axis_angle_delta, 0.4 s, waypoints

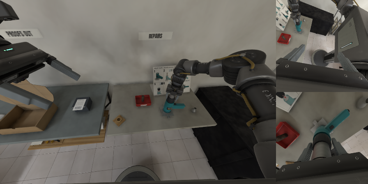R 615 -280 942, 0 0 -100, -40 -92 0, 64. L 313 189 1344, -10 -74 -67, -99 1 13, 110. Base. Camera 132 -1 1502, 71 -2 -71, -2 -100 0

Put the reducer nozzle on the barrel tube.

right position: 0.0 0.0 0.0; rotation: 0.00 0.00 1.00 57.2
left position: 0.0 0.0 -0.1
base: 0.0 0.0 0.0
